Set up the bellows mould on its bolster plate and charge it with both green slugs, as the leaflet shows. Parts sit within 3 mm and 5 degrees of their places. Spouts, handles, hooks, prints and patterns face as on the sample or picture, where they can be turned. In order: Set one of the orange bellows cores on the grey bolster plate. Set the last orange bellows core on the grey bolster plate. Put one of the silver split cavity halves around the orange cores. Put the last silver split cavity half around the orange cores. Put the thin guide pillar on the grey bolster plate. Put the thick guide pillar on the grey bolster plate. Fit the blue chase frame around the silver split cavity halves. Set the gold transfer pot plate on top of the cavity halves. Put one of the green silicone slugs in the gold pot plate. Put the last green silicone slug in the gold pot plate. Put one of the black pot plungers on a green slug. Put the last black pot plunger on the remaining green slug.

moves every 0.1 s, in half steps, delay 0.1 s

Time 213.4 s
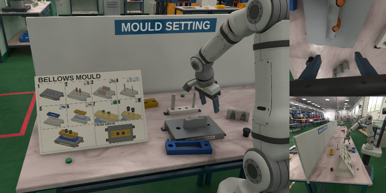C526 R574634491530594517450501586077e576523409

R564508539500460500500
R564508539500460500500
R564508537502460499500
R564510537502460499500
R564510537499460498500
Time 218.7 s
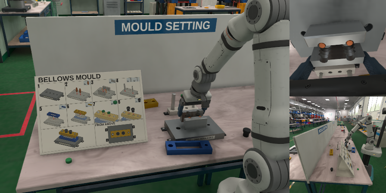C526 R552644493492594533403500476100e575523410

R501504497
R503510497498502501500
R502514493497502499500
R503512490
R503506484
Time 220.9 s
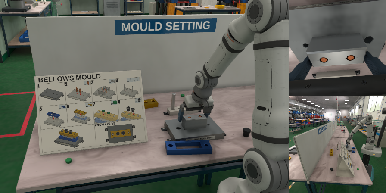C526 R554647488493594532403501477110e576523408

R503436508500500500460
R509434539500498500460
R516444577500498500460
R519460603500498500460
R522470611500496500460
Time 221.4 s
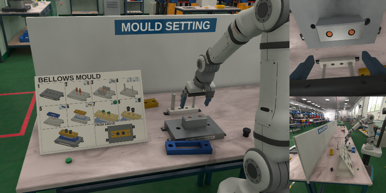C526 R556632496493594532403501476100e578522404

R524476610500496500460
R523480608502496499460
R519486597502498499460
R517492579503498501500
R510502554
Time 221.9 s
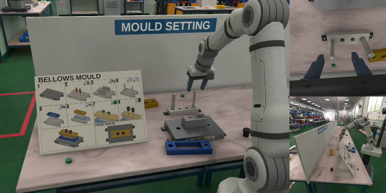C526 R561626524492594532404501473055e578528423

R507506532
R502506512
R501502504
hold
hold
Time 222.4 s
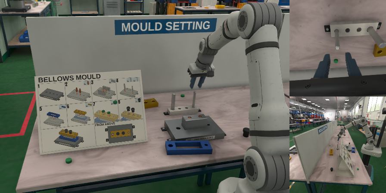C526 R563627532491594533404500472033e578532429

hold
hold
R499498498
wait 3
R499506503
R499516503
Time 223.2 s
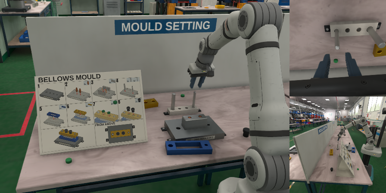C526 R563627532491594533404500472033e578532429

R499530503497500499500
R501538502
R500542500
R500538500
R500526500
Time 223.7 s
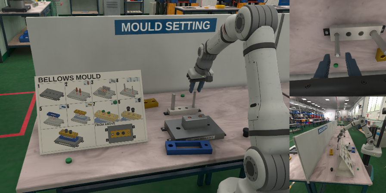C526 R563635532491594532404501472033e578534433

R500516500500500500467
R500508500
R500504500
hold
hold
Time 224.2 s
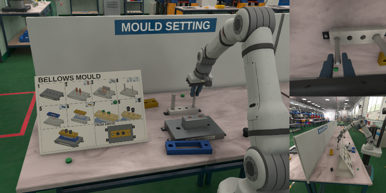C526 R563639532491594532404501472013e577535435

hold
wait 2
R500490500
R500480500
R500466500
R501458496
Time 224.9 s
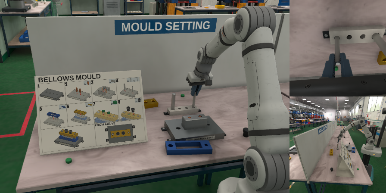C526 R563637532491594532404501472011e577535434

R505458477
R509462454
R515474429
R520484411
R521492402500500500500
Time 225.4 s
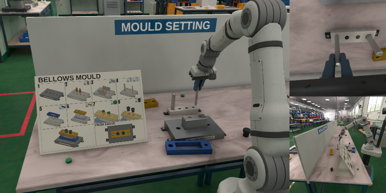C526 R565628524491594532404501472011e579528423

R520496400
R521498402
R520502406
R516504418500500500500
R514508436
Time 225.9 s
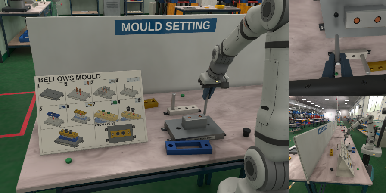C526 R570627498491594533404501472011e582521401

R509510459
R505512477
hold
hold
hold
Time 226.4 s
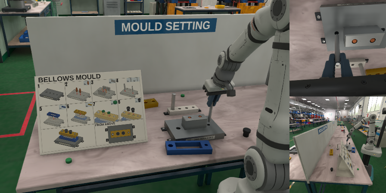C526 R572629488491594533404501472011e583519394

R500508500
R500514500
R501518502
R501516502501500502500
R500514500
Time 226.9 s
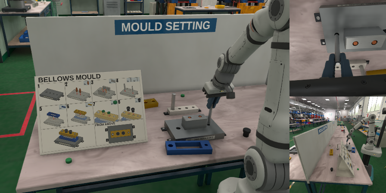C526 R572632488491594533404500472011e583519395

R500514500
R500520500
R500526500
R500524500
R500518500
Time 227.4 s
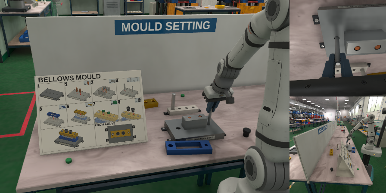C526 R572637488490594533404500472011e583520399

R500512500
R500508500
hold
R500506500
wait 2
R500506500497500499515
hold
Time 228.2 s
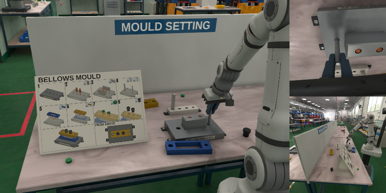C526 R572639488490594533404500472011e583520401

R500506500500500500500
R500500500
R500494500
R500484500
R500468500
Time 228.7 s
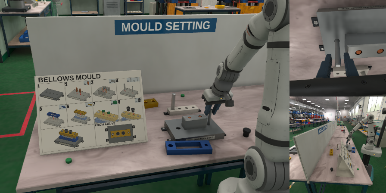C526 R572640488490594532404500472026e583521401

R500448500
R486442513
R463448539
R441464563500500500512
R431480575
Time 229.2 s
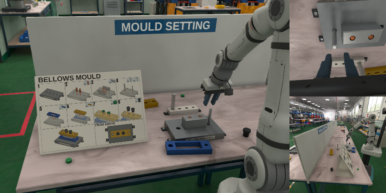C526 R569628491491594533404500472026e583520396

R425490577
R425494577
R425496577
R427498576
R433502570
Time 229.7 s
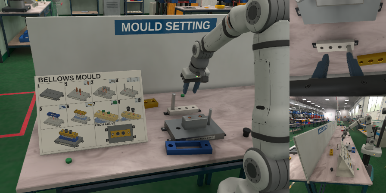C526 R552625510491594532404500473038e575525413

R443506560
R458508544
R475510526502500499500
R489508512
hold
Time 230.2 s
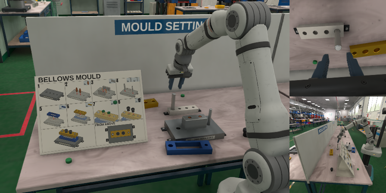C526 R537626525491594532404501473038e568531426

hold
R499500498
hold
R500504500
R501510502
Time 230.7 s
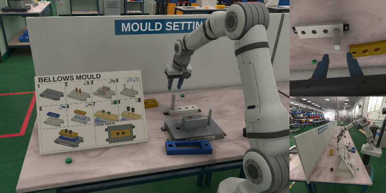C526 R536627526491594533404501473038e568532427

R501522502498500501500
R500534500498498501500
R500542500
R500542500
R500534500
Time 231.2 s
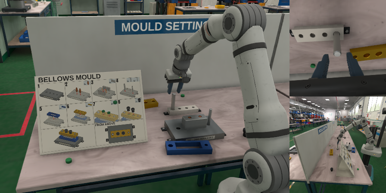C526 R536633526491594532404500472038e567533429

R500520500
R500510500500500500470
R500506500
hold
hold
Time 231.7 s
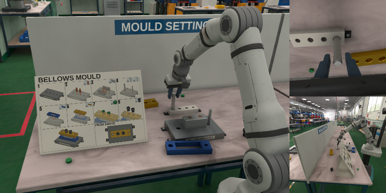C526 R536639526491594532404500472027e566535432

hold
R500500500
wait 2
R500490500
R502476499
R502458499
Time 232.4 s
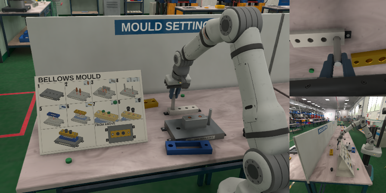C526 R536639526491594532404500472017e567535432

R501446497
R500440494
R500442483500498500500
R501446455500488500500
R501450425500476500500
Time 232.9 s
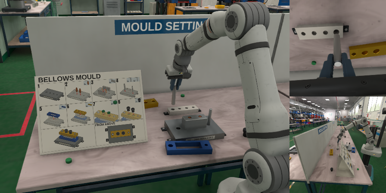C526 R536626525491594532404500471017e569531425

R502452402501468502500
R503456393500462500500
R503464389500460500500
R501476387500460500500
R501508394498460501500
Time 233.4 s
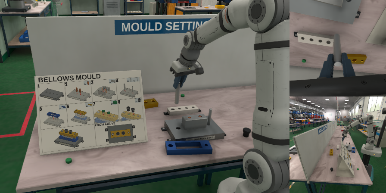C526 R537614500482594529416500445017e576521403

R501542406498460501500
R501566436498468501500
R501568466500478500500
R502556489499488498500
R501536497499494498500
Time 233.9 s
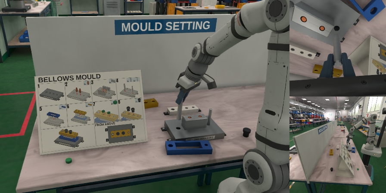C526 R537624480473594521436499423017e579519394

hold
R499504498
hold
hold
R500506500
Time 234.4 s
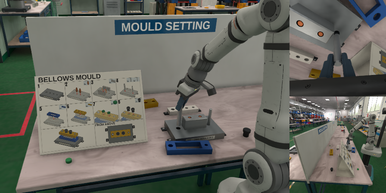C526 R537629480473594520438500421017e578520396

R502512499
R500516500
R500514500
R500514500
R500514500
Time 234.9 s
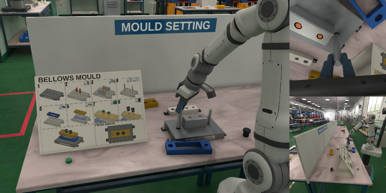C526 R537632480473594520438500421017e578520398

R500520500
R502524499
R502522499
R500516500
R500512500
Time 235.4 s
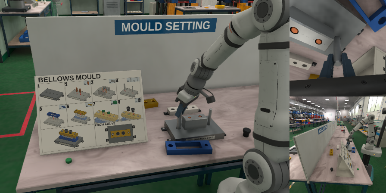C526 R537638480473594520439500421017e576521401

R500510500
hold
hold
R500506500500500500515
hold
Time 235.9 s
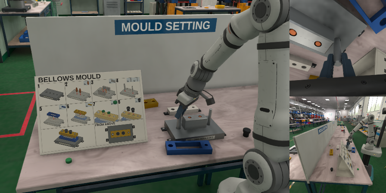C526 R537639480473594521438500421017e576521402

hold
hold
hold
hold
R500494500
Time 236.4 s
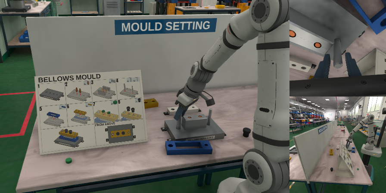C526 R537640479473594521438500421032e576521403

R500486500
R500470500
R500450500
R496448489500496500500
R489462468500488500500
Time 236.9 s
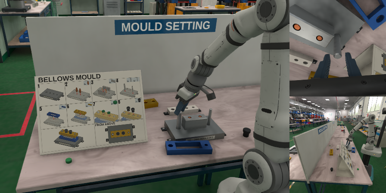C526 R537632479473594521439500421032e577520399

R483486453500478500500
R481506447500468500500
R481520445500464500500
R481524445500464500500
R481526447500464500500
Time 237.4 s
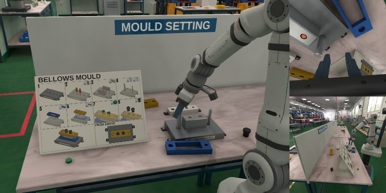C526 R532632467469594514459500409032e579519391

R482526449498464501500
R483530451498464501535
R483536453500464500500
R485542458500464500500
R489546468500468500500
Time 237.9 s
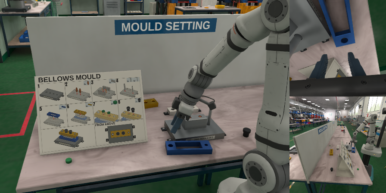C526 R528640454466594503491500400048e578519392

R493542479500476500500
R498532488500488500500
R501518496500496500500
hold
R500500500
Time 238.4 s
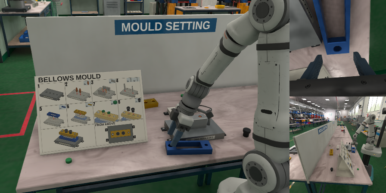C526 R527648450466594498506500400067e574521399

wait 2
R498510501
R498524501
R498540501
R500546500
R500538500
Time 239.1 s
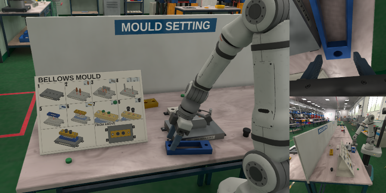C526 R526654450466594498506500400067e572522403

R500524500500500500480
R500512500
R500506500
hold
hold
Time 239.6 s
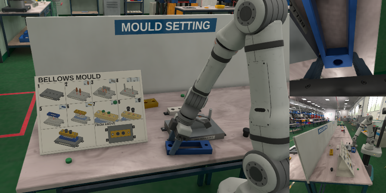C526 R526659450466594497506500400059e569524408

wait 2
R494502500
R484502497
R466502495
R452500491
R444498490
R443498488
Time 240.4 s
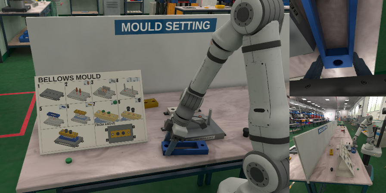C526 R521659449466594498506500400059e566524409

R445496489
R448496491
R464496494
R478496497
hold
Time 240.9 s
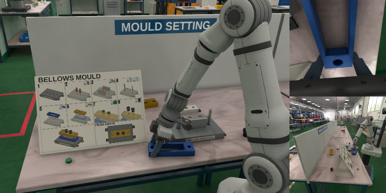C526 R508659446466594498506500400059e560526408

R497498499
hold
hold
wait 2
R502496499500500500514
hold
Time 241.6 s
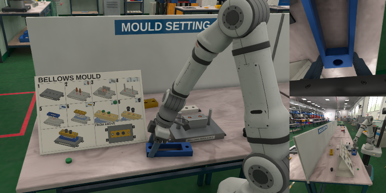C526 R506659446466594498506500400059e559526408

hold
hold
R500502500
hold
R504500501
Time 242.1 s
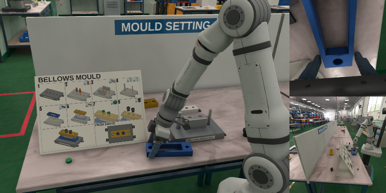C526 R506659446466594498506500400073e559526408

R513500502
R530500502
R547500502499500496500
R559500505500500494500
R563500505502500493500
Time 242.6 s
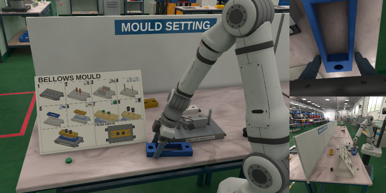C526 R511659446467594498506500400073e562525408

R556500502500500494500
R539500501
R522500501
hold
hold
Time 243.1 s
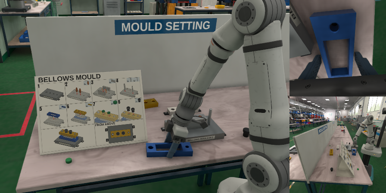C526 R524659447471596497506499400073e567524407

R498502501502500499474
hold
R500500500
hold
hold
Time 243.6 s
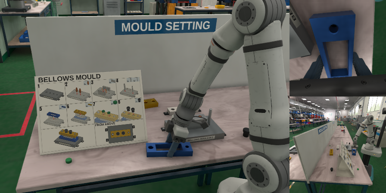C526 R524659447471596498506500400059e567524407

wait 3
R500490500
R500478500
R500456500
R503436501
R506412506500498500500
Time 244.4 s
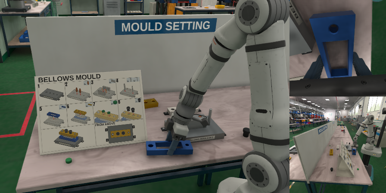C526 R524656447471596498506500400059e569522403

R513400512498494501500
R521398524501492502500
R532408537501490502500
R544424554500490500500
R555444567500490500500
